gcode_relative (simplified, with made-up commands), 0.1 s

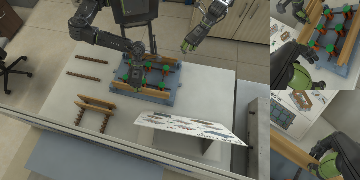R 563 -36 112, -2 2 -100, 94 -34 -2, 7, tips 15 34 124, 24 57 125, 6 56 125, -10 43 56, -22 42 51. L 405 256 192, 1 0 -100, -49 87 0, 49, tips 15 -15 124, 24 -79 125, 6 -78 125, -10 -40 66, -22 -40 60. Base. Camera 976 -29 916, -45 -4 -89, 10 99 -9

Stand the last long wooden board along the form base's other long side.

T1 G91 G1 X-0.1 Y0.0 Z-5.9 A0.0 B0.0 C0.0 S0.0
T2 G91 G1 X0.0 Y0.0 Z0.0 A0.0 B0.0 C0.0 S49.2
